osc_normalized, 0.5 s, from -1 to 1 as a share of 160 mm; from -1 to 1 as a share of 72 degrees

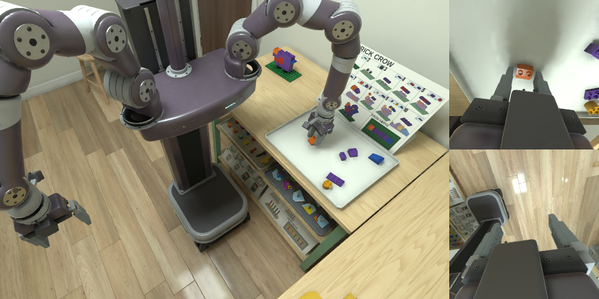R 239 -499 236, 0 0 -100, 0 -100 0, 94. L 292 412 30, 0 0 -100, 98 -22 0, 43. Base. Camera 654 -273 866, -51 32 -80, 55 83 -2

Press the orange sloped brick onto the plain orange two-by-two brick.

[0.000, 0.000, 0.000, 0.000, 0.000, 0.000, -1.00, -0.002, -0.001, -0.062, 0.000, 0.000, 0.000, 0.09, 0.000, 0.000, 0.000]
